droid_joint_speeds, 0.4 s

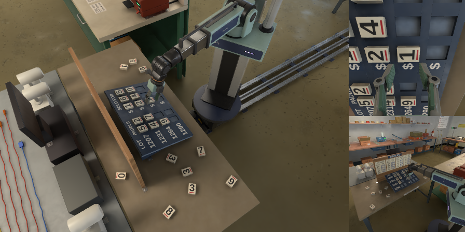R joints 20 89 68 68 -4 -72 101, 669 -238 96, 26 -16 -95, -82 48 -31, 50. Torso joints 682. Base. Camera 1271 192 1100, -47 -23 -85, -44 90 0

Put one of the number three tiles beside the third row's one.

[-0.28, 0.05, 0.054, 0.054, -0.02, -0.21, -0.35, 0.52, 0.000, 0.000, 0.000, 0.000]
